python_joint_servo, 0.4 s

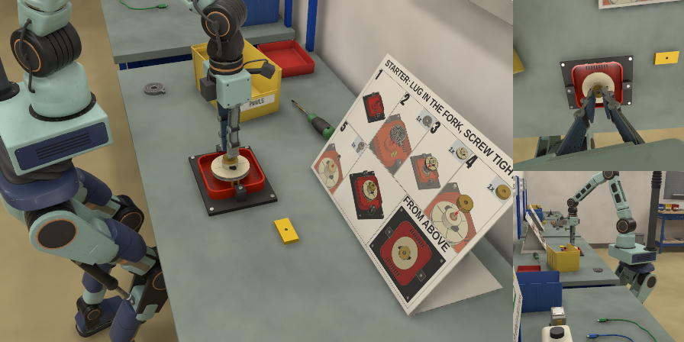R joints 62 17 9 115 -3 48 134, 276 -341 97, 0 0 -100, -9 -100 0, 17. Torso joints 327. Base. Camera -156 -1090 729, 43 65 -63, 83 -55 0
arm.servo_j([1.087, 0.299, 0.159, 2.009, -0.056, 0.839, 2.337])
arm.gripper.move(0.017)
torso.move(0.327)
base.move(0.000, 0.000, 0.000)

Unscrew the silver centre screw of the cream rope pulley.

arm.servo_j([1.082, 0.316, 0.155, 2.018, -0.059, 0.813, 2.340])
